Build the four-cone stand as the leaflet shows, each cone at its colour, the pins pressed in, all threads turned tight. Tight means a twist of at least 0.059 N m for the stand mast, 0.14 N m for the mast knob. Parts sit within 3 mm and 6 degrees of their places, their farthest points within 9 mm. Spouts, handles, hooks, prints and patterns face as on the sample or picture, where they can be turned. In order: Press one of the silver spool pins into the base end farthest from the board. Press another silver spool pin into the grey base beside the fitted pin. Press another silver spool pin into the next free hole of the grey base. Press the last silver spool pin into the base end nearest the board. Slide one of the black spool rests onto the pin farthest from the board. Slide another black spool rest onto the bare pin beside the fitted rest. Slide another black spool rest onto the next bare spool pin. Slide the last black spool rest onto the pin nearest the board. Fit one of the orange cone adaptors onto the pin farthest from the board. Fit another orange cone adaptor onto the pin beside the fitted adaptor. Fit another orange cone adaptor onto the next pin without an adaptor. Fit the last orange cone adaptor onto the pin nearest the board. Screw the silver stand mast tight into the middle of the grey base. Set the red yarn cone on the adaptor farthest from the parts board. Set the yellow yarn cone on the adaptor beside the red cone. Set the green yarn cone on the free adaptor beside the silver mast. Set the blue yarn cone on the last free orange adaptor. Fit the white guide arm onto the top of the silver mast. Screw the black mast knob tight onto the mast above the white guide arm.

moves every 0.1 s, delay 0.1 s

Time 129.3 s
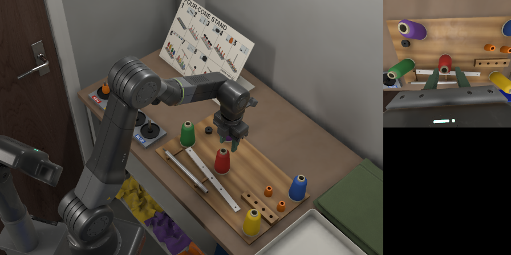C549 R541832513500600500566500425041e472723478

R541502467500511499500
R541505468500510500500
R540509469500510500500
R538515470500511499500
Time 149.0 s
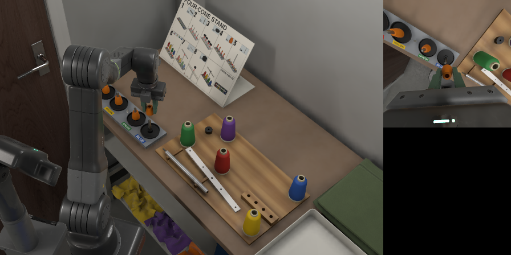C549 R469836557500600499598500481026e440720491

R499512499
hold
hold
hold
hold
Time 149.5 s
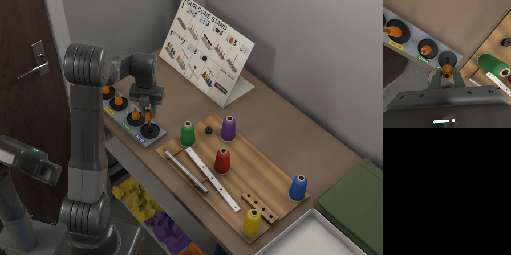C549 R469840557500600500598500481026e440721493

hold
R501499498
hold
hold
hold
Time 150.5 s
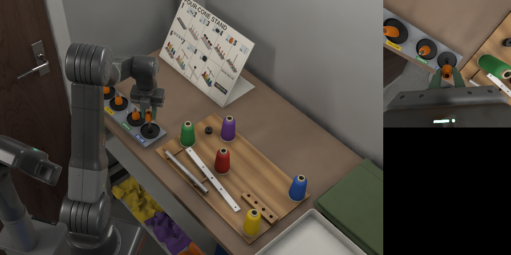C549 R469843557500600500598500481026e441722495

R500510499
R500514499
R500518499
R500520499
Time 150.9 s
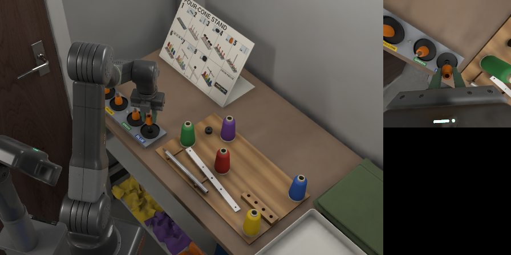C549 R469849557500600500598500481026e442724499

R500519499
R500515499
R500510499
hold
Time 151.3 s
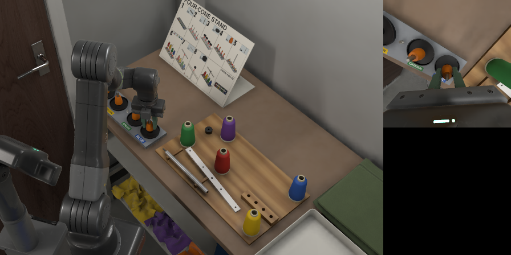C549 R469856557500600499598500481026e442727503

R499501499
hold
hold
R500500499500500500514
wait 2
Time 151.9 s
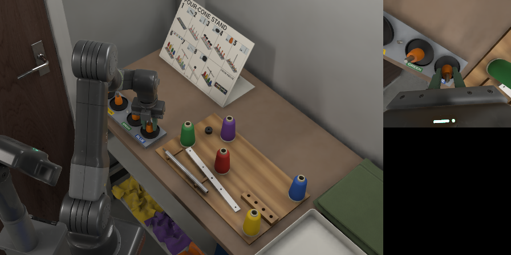C549 R469857557500600500598500481026e442727503

hold
hold
hold
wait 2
R500490499
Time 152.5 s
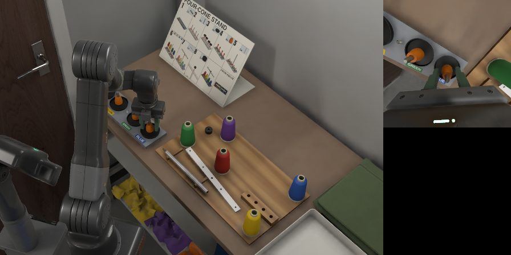C549 R469857556500600500598500481040e442727503

R500480499
R500469499499498500500
R500464497497496501500
R504470491492493501500
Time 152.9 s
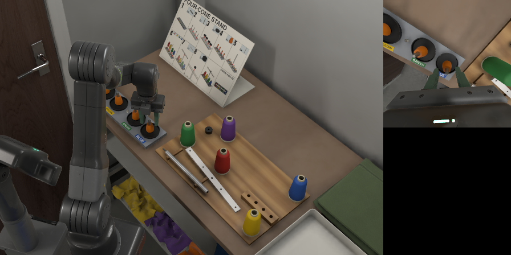C549 R469845556499600498599500484040e441723496

R508481484488489501500
R511491481486487501500
R513496478486487501500
R514499476486488500500
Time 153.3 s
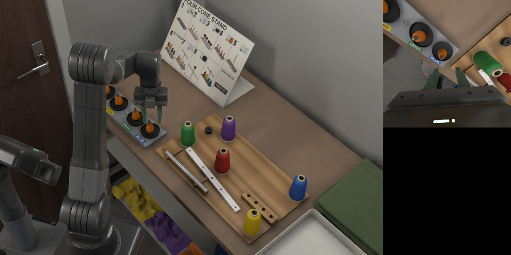C549 R474840549500598479600500502040e443723497

R514500476486488499500
R514502477486487498500
R514502477486487497500
R514503477487487497500
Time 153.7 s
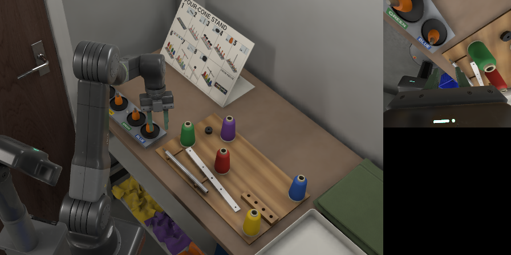C549 R480841539508591460598500520040e444726501

R515503478487487496500
R515503478487487495500
R515503478487487495500
R515503479487487494500
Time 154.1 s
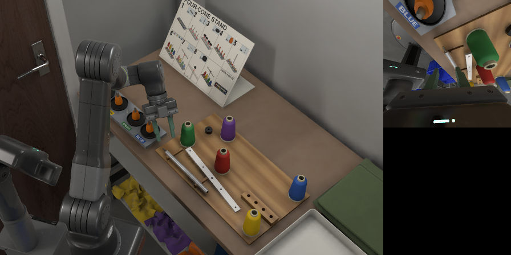C549 R487842530523581446592500539040e445728505

R515504480487488494500
R515506480488487493500
R515506480489487493500
R514507482490488492500
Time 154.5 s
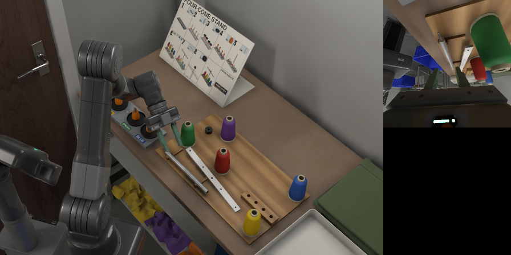C549 R493845521541567438583500556040e445731509

R513510485491489493500
R509514488494493496500
R505516491
R502510495500500499500
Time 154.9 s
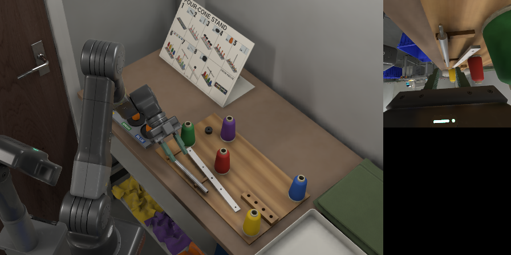C549 R498850516552558437577501564040e446736514

hold
R500500499
hold
R500501499500500500493
R500506499
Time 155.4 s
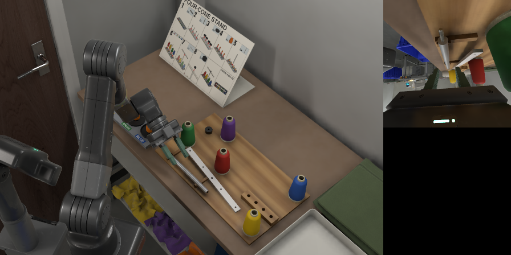C549 R498851516552558437577500564040e447737515

R501512498
R501517498
R500518498
R500515499
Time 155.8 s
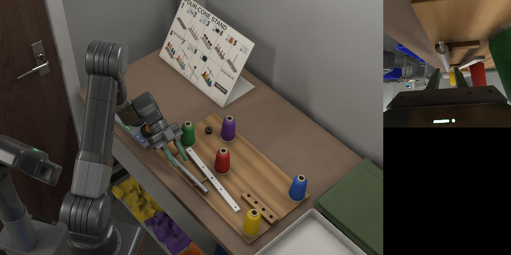C549 R498857516552558437577500564033e448741520

R500511499
hold
R499501499
hold
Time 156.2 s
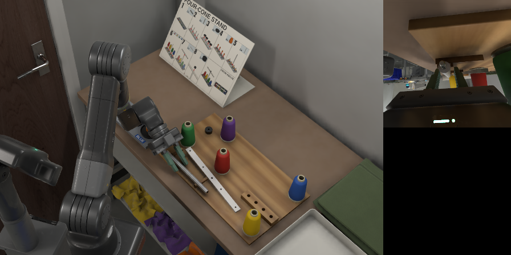C549 R498861515552558437577500564033e449744522

hold
R500500499500500500466
hold
hold
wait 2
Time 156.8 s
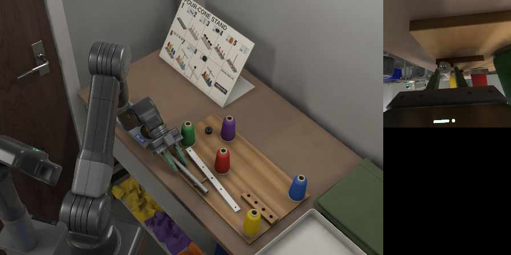C549 R498861515552558437577500564014e449744522

hold
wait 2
R500490499
R500480499501500501500
R498471500504501503500
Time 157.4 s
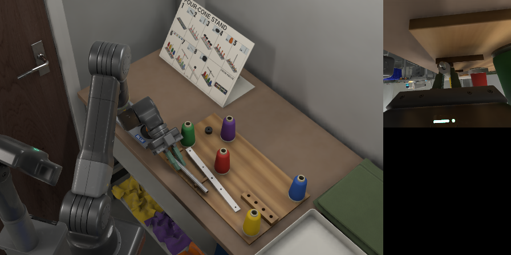C549 R498859515552558438577500564014e448740519

R497466503507501506500
R493464508511501508500
R489465513513501510500
R485468519514501511500
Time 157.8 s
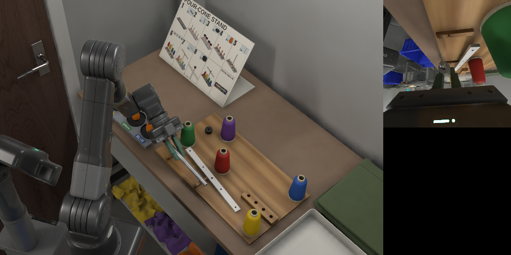C549 R496845518545571445578500563014e445727502

R482471522514501511500
R479474525514501511500
R478475527514501511500
R478477528514501512500
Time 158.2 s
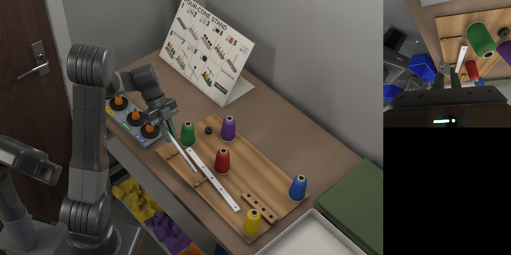C549 R488833528531587461579500562014e441719488

R477478528514501512500
R476479529515501511500
R476480530515501511500
R476480530514501511500
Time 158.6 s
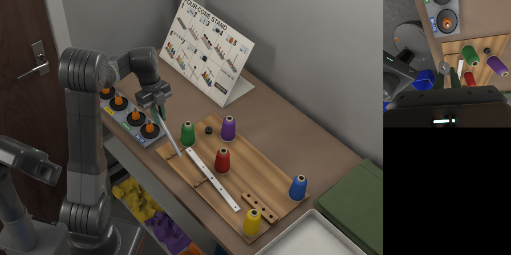C549 R478824541514597481579500561014e439715481

R476480531514501511500
R475480531515501511500
R475480531515501511500
R475481531515501511500
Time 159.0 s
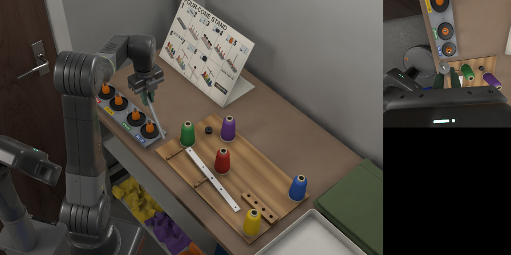C549 R467815555498600502580500560014e437714476

R475483532515501511500
R474485533515501511500
R474488533515501510500
R474497533515501510500
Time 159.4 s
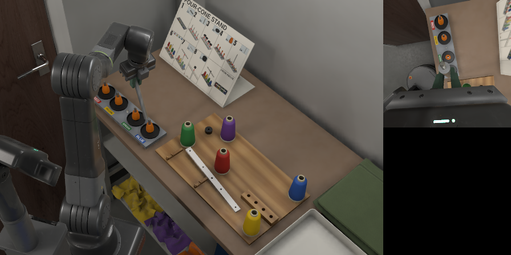C549 R456809569482595524581500559014e437714476

R476507531515502511500
R482518524514502510500
R489526515512501509500
R495527506508500505500
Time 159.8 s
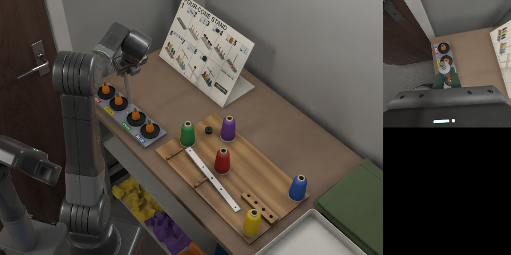C549 R447813581469585544582500557014e438715481

R499523500
R500513498
hold
hold
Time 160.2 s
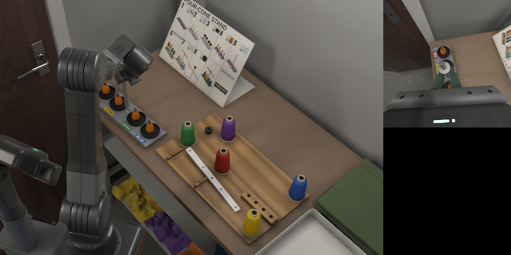C549 R446821582467581548582500557014e439717484

hold
R500505499
R500511499
R500511499
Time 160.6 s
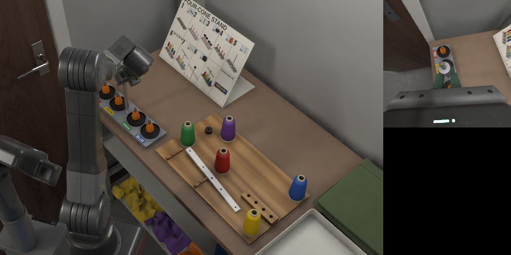C549 R446823582467581548582500557014e439717485

R500508499
R500505499
R500504499
R500503498
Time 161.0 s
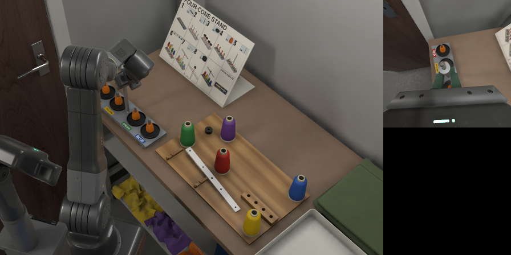C549 R446827582467581548582500557014e439718487

R500504498
R500504499
R500503499
R500503499
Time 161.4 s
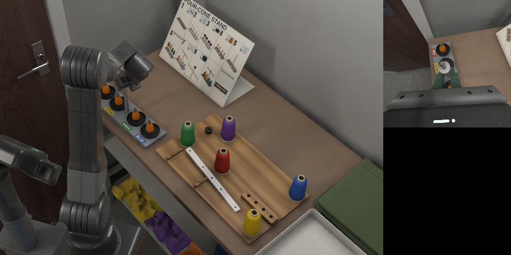C549 R446828582467581548582500557014e440718488

hold
hold
R500502499500500500511
R500501499
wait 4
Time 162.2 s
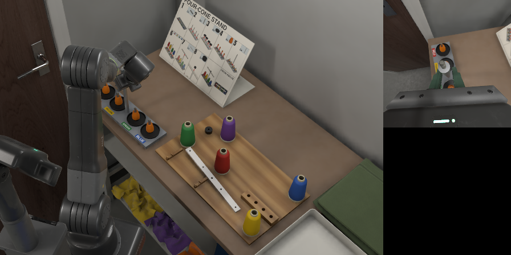C549 R446828582467581548582500557025e440719488

hold
hold
R500491499
R500484499499499499500
R499484497495496496500
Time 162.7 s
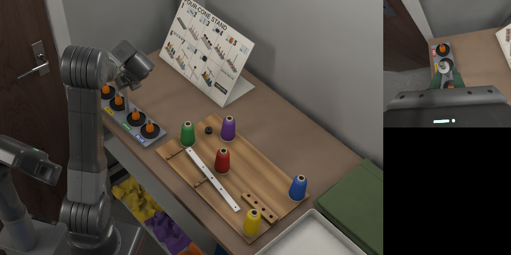C549 R446825582467582547582500557025e439718486

R500489497492493492500
R500491498490491489500
R500491498489490488500
R501491497489490489500
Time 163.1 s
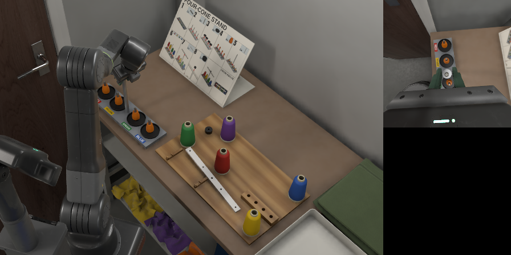C549 R446821581475592531574497568025e436718487

R501490497489491489500
R501490498489491488500
R501490498489490488500
R500491499490491489500
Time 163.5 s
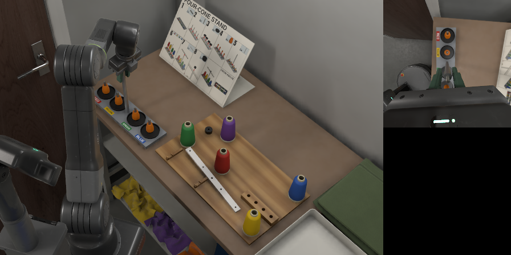C549 R447817581488599512563498578025e433720491

R500491499491492490500
R500493499492493492500
R500495499495492495500
R500497499498480497500
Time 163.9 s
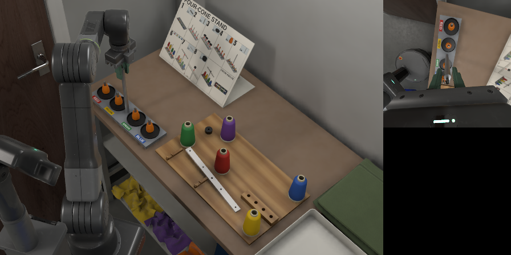C549 R447814581499600501553500585025e431722495

R501499499499466499500
R500500499500455500500
R500500499500449500500
R500499498500447500500
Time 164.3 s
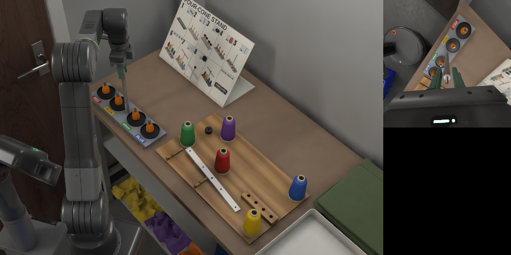C549 R447814581500600500494500600025e431722496

R500499499500446500500
R500499499500446500500
R500499499500447500500
R500499499501451500500
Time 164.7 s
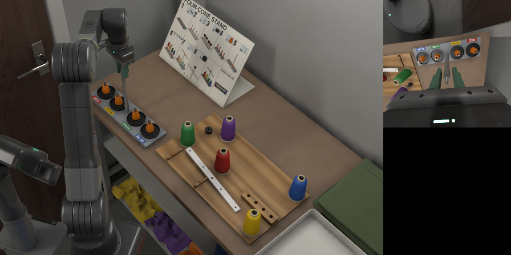C549 R447814581500600499424501565025e431722496

R500499499501458500500
R500499499500475500500
hold
hold
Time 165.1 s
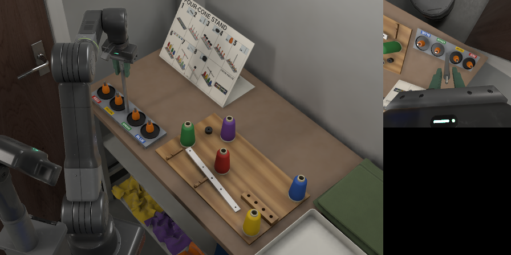C549 R447814581500600500405500530025e431722496

hold
R501499498500500500485
hold
R500500499
hold
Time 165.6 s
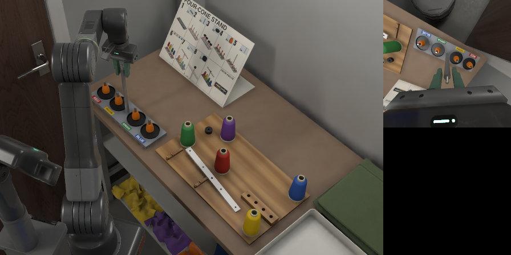C549 R447814581500600500405501530015e431722496

R500500499500500500494
hold
hold
R500500499500500500504
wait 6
R500500499500518500500
R500500499500537500500
R500500499500548500500
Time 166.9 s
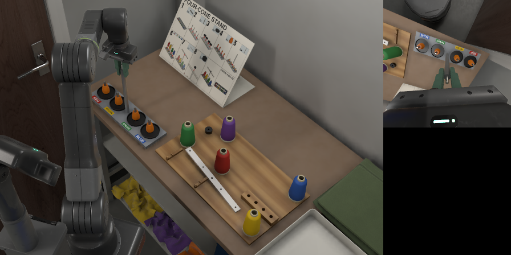C549 R447814581500600500416501554014e431722496

R500500499500553500500
R500500499500555500500
R500500499501556500500
R500499499501556500500
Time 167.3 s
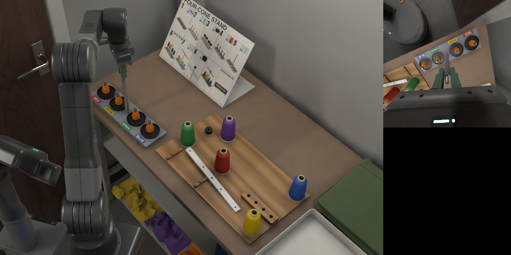C549 R447814581500600500481500598014e431722496

R500499499500556500500
R500499499500556500500
R500499499500556500500
R500499499500556500500
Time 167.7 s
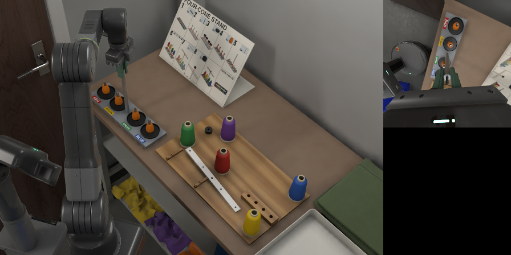C549 R447814581500600500560500580014e431722496

R500499498501556500500
R500499498501556500500
R500499499500556500500
R500499498500556500500
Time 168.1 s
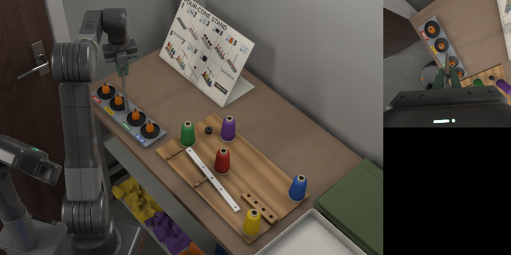C549 R447814581500600500600500509014e431722496

R500499498500556500500
R500499498500556500500
R500499498500555500500
R500499498500555500500
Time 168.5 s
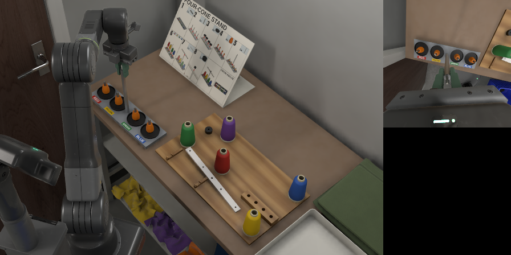C549 R447814581500600500574500433014e431722496

R499499499500556500500
R499499499500556500500
R499499499501556500500
R499499499501556500500
